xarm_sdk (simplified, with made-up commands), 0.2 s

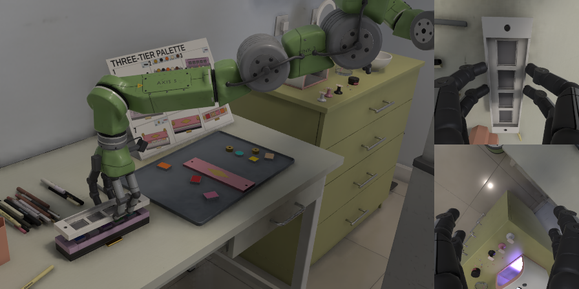R 436 -259 244, 0 0 -100, 60 80 0, 126, tips 18 -74 147, 18 74 147, -18 74 147, -18 -74 147. L 355 582 70, 0 1 -100, -99 -14 0, 50, tips 18 32 146, 18 -34 146, -18 -33 146, -18 33 146. Base. Camera -502 1012 695, 69 -57 -44, -61 -79 6
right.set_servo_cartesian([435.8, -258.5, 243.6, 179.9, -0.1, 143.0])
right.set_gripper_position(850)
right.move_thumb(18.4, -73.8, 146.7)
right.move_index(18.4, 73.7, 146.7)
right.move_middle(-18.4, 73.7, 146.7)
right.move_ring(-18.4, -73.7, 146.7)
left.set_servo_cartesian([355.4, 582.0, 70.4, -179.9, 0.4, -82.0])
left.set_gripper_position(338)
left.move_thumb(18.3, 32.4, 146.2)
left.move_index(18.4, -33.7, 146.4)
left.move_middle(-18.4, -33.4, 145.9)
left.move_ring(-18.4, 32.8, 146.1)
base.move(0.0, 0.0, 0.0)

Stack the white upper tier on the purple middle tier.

right.set_servo_cartesian([435.8, -258.6, 243.5, 179.8, -0.1, 143.0])
left.set_servo_cartesian([355.7, 581.4, 68.6, -180.0, 0.5, -82.0])
left.set_gripper_position(237)
left.move_thumb(18.3, 15.5, 141.5)
left.move_index(18.4, -8.3, 139.5)
left.move_middle(-18.4, -9.1, 139.0)
left.move_ring(-18.4, 7.8, 139.3)
